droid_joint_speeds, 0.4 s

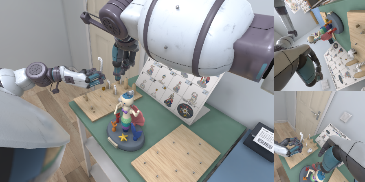R joints 153 13 -89 110 87 -72 79, 568 244 289, -12 8 -99, 90 43 -7, 11, tips 21 36 153, 23 80 155, 9 54 93. L joints 169 122 -131 135 137 -20 -148, 589 407 201, 100 0 1, 0 100 -9, 0, tips 24 -46 132, 27 -71 135, 9 -54 81. Torso joints 291. Camera 238 -167 609, 57 56 -60, 74 -67 8

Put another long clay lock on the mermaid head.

[-0.02, -0.55, 0.01, -0.50, -0.11, -0.34, 0.77, 0.91, 0.000, 0.000, 0.000, 0.000, 0.000, 0.000, 0.000, 0.000, 0.000, 0.00, 0.00, 0.01, 0.00, 0.00, 0.00, 0.00, 1.00, 0.000, 0.000, 0.000, 0.000, 0.000, 0.000, 0.000, 0.000, 0.000, -0.002]
